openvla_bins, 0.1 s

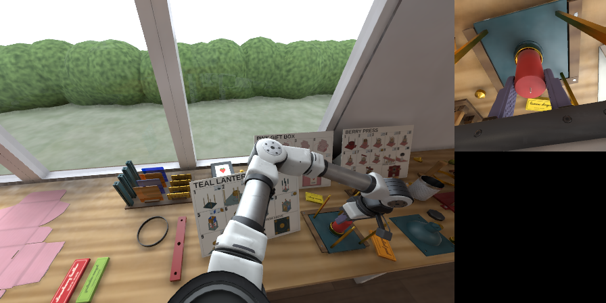R 456 266 587, -2 68 74, -99 7 -9, 40. Base. Head -7 39. Camera 674, 0 -78 -63

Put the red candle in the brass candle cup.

128 131 130 128 128 128 0 128 128 128 128 128
